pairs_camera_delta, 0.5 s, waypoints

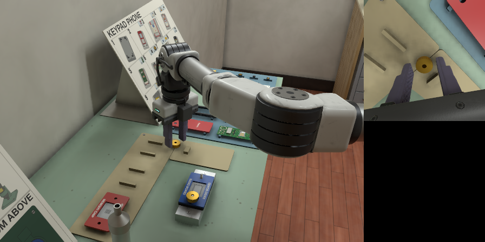R -16 47 939, -1 85 53, 76 -34 56, 36. Base. Camera 563, 1 -85 -53

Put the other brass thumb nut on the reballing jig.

position x=+0 y=+8 z=+5 rotation rx=+0.0 ry=+0.1 rz=+0.1 grip=-25 | base forward=+0 left=+0 turn_left=+0.0
